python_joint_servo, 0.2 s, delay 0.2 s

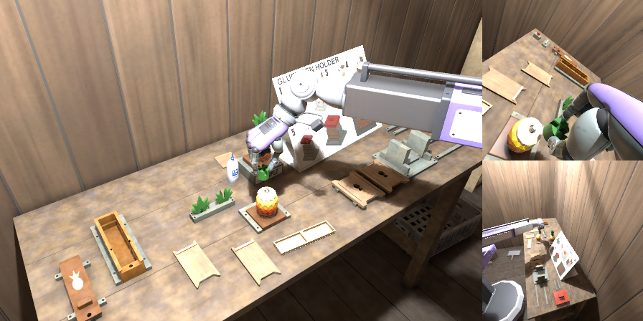R joints -43 86 163 32 -65 -61, 493 550 151, 0 0 -100, -10 99 0, 7, tips 16 28 121, 16 67 122, 7 32 70, -8 29 64, -17 31 56. Torso joints 697. Base. Camera -199 818 756, 75 -23 -62, -29 -96 -1
arm.servo_j([-0.753, 1.502, 0.163, 0.556, -1.136, -1.069])
arm.gripper.move(0.007)
arm.move_thumb(0.016, 0.028, 0.121)
arm.move_index(0.016, 0.067, 0.122)
arm.move_middle(0.007, 0.032, 0.070)
arm.move_ring(-0.008, 0.029, 0.064)
arm.move_little(-0.017, 0.031, 0.056)
torso.move(0.697)
base.move(0.000, 0.000, 0.000)

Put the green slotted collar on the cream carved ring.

arm.servo_j([-0.772, 1.479, 0.145, 0.565, -1.115, -1.070])
arm.gripper.move(0.000)
arm.move_thumb(0.018, 0.044, 0.116)
arm.move_index(0.018, 0.051, 0.119)
arm.move_middle(0.007, 0.032, 0.071)
arm.move_ring(-0.008, 0.029, 0.063)
arm.move_little(-0.016, 0.031, 0.057)
